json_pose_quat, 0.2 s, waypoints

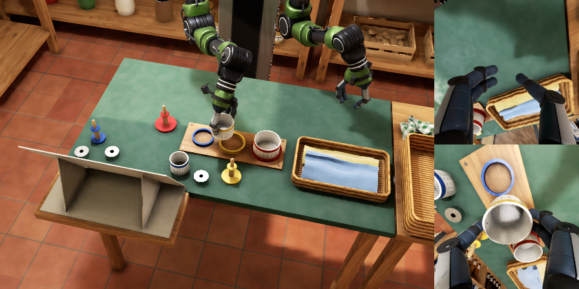R 544 31 115, 0 0 -100, -95 30 0, 68, tips 0 -42 145, 12 43 147, -12 43 147. L 347 440 127, 0 0 -100, 50 86 0, 31, tips 0 25 145, 12 -23 146, -12 -23 147. Base. Camera 1524 223 1187, -63 -13 -76, -22 97 1
{"right": {"position": [0.544, 0.031, 0.115], "rotation": [0.002, 0.591, -0.807, 0.001], "gripper": 0.068, "thumb": [0.000, -0.042, 0.145], "index": [0.012, 0.043, 0.147], "middle": [-0.012, 0.043, 0.147]}, "left": {"position": [0.347, 0.440, 0.127], "rotation": [0.001, 0.261, 0.965, 0.001], "gripper": 0.031, "thumb": [0.000, 0.025, 0.145], "index": [0.012, -0.023, 0.146], "middle": [-0.012, -0.023, 0.147]}, "base": [0.000, 0.000, 0.000]}

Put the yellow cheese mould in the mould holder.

{"right": {"position": [0.539, 0.056, 0.106], "rotation": [0.001, 0.603, -0.798, 0.000], "gripper": 0.053, "thumb": [0.000, -0.029, 0.143], "index": [0.012, 0.031, 0.146], "middle": [-0.012, 0.031, 0.146]}, "left": {"index": [0.012, -0.024, 0.147], "middle": [-0.012, -0.024, 0.146]}}
